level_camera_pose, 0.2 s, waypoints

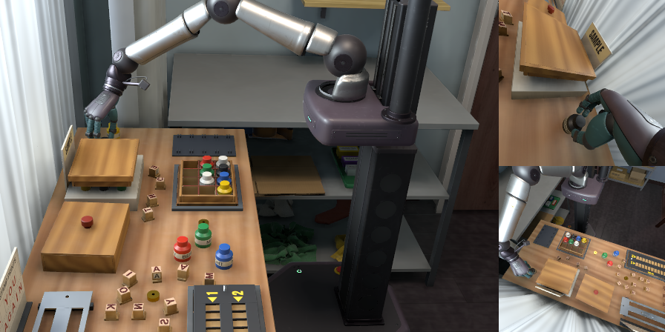R -385 842 1596, 0 100 0, -58 0 -81, 32, tips 15 24 124, 24 70 126, 6 71 125, -10 40 66, -21 39 60. Base. Camera 1693, 2 50 87, 100 -5 0
R404710649500600500442500419032t500500500i500500500m500500500r500500500l500500500 B500500500

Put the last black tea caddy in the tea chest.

R404711649500600500442500419029t500503500i500497500m500498500r500501499 B499501500
